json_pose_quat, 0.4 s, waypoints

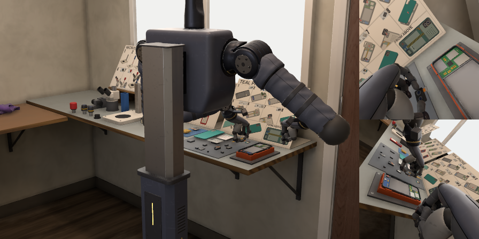R 436 -156 922, 13 29 -95, 39 86 32, 0, tips 21 44 80, 18 48 125, 6 43 74, -10 40 66, -22 39 60. L 488 88 864, 2 0 -100, -99 11 -2, 12, tips 17 -27 107, 18 -66 108, 6 -43 66, -10 -41 60, -21 -41 54. Base. Camera -1155 -1012 1479, 72 65 -25, 67 -75 -1
{"right": {"position": [0.436, -0.156, 0.922], "rotation": [0.034, 0.206, 0.965, 0.160], "gripper": 0.000, "thumb": [0.021, 0.044, 0.080], "index": [0.018, 0.048, 0.125], "middle": [0.006, 0.043, 0.074], "ring": [-0.010, 0.040, 0.066], "little": [-0.022, 0.039, 0.060]}, "left": {"position": [0.488, 0.088, 0.864], "rotation": [0.008, -0.669, 0.744, -0.008], "gripper": 0.012, "thumb": [0.017, -0.027, 0.107], "index": [0.018, -0.066, 0.108], "middle": [0.006, -0.043, 0.066], "ring": [-0.010, -0.041, 0.060], "little": [-0.021, -0.041, 0.054]}, "base": [0.000, 0.000, 0.000]}

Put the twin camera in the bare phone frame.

{"left": {"position": [0.525, 0.020, 0.862], "rotation": [0.009, -0.680, 0.733, -0.009], "gripper": 0.000, "thumb": [0.017, -0.030, 0.105], "index": [0.018, -0.062, 0.107], "ring": [-0.010, -0.041, 0.059], "little": [-0.021, -0.040, 0.054]}}
